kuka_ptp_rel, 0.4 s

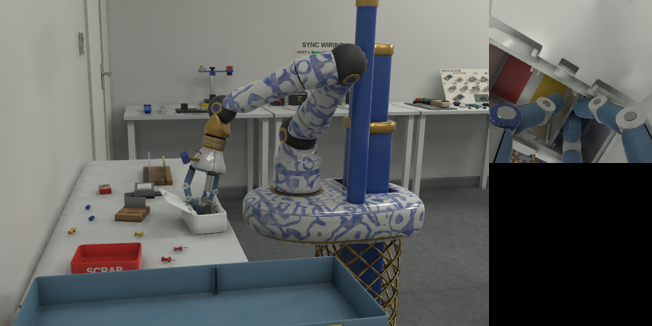R joints 78 -51 85 139 74 55 46, 383 154 45, 27 9 -96, 10 -99 -6, 10, tips 0 -15 147, 9 7 145, -10 7 145. Torso joints 382. Base. Camera 594 1426 451, -25 -94 -22, -97 25 1

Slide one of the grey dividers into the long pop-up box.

PTP_REL {A1 -4.57, A2 1.27, A3 -8.54, A4 0.91, A5 -4.80, A6 2.28, A7 3.06}
GRIP(13.0)
SET_middle({middle_x 0.5, middle_y -0.8, middle_z 0.1})
